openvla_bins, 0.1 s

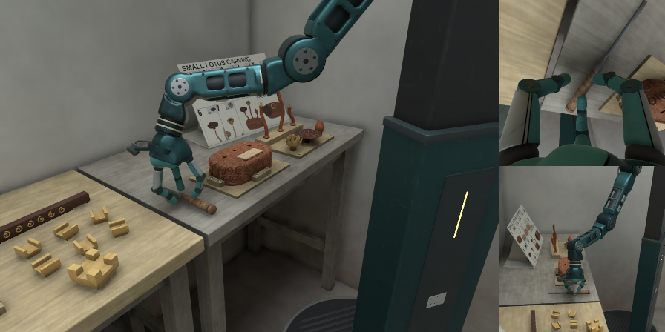R -161 62 831, 13 84 53, 65 -48 59, 41, tips 0 -29 152, 25 14 152, -25 14 152. Base. Camera 443, -1 -91 -42

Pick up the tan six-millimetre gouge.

129 129 130 128 128 128 72 128 128 128 128 128 128 128 128 128 128 128 128
